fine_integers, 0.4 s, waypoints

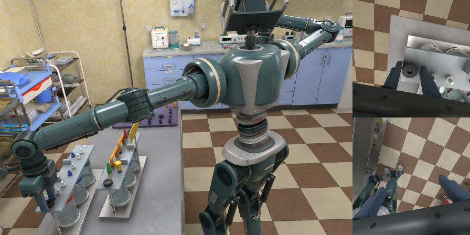R 281 -386 340, 0 0 -100, 0 -100 0, 110. L 55 806 163, 0 1 -100, 80 -60 0, 37. Base. Camera -660 777 731, 75 -47 -46, -55 -83 -5
28090,-38602,33976,-31413,0,2,11000,5452,80635,16289,-28057,-14054,-85,3727,0,0,0

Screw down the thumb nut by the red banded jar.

28087,-38596,33978,-31413,-1,0,11000,5428,80637,16307,-31201,-3484,-91,2085,-2,1,0
